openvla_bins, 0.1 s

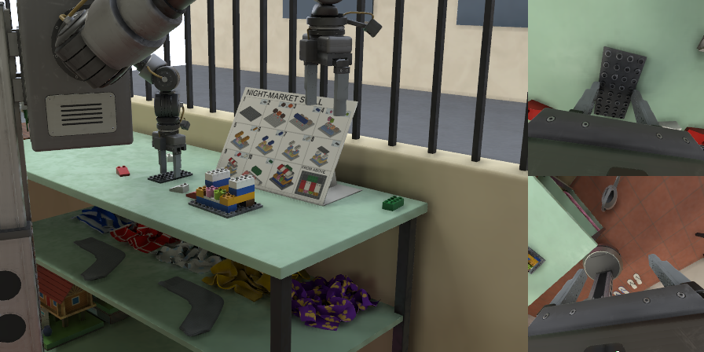R 109 -130 1173, 0 96 27, 34 26 -90, 110. L -290 -14 2017, 0 96 27, 72 19 -67, 57. Base. Camera 560, 0 -96 -27

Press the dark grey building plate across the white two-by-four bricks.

128 128 128 128 128 128 255 129 123 126 128 126 128 108 128 128 128
